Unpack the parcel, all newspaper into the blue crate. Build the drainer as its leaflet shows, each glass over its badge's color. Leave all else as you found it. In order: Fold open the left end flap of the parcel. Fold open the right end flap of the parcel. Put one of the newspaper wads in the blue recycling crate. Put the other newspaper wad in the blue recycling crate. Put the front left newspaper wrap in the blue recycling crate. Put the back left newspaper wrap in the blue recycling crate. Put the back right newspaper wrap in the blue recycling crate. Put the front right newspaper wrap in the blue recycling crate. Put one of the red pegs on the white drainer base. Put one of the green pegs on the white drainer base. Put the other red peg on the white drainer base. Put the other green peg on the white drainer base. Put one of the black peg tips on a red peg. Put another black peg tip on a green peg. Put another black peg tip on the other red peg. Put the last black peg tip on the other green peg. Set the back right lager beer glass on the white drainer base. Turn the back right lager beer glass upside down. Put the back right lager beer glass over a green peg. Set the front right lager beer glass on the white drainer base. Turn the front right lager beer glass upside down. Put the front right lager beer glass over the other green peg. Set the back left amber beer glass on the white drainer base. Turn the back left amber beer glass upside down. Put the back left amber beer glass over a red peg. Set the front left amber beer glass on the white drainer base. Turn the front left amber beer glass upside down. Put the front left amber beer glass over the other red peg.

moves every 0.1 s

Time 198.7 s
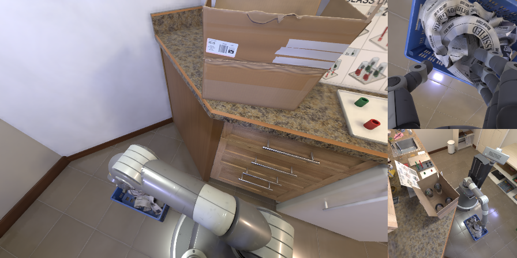C553 R399748318489599505599511502075t500450676i530548678m500548678r470548678e460599292

R472498495
R472498495500500502500
R473498495500500503500
R484499497
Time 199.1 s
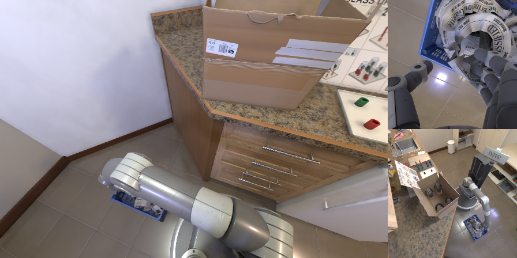C553 R387747316486599505599514502075t500450676i530548678m500548678r470548678e458604289

hold
R500500500
hold
hold
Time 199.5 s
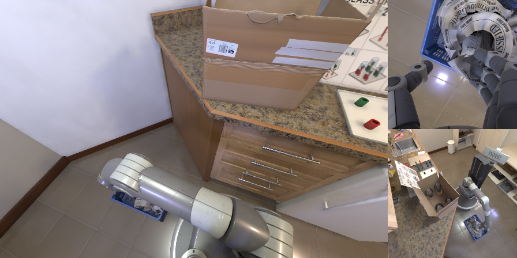C553 R387747316485599505599515502075t500450676i530548678m500548678r470548678e458605289

hold
R500503500e501503501
R500510500e500511501
R501518500e500518500
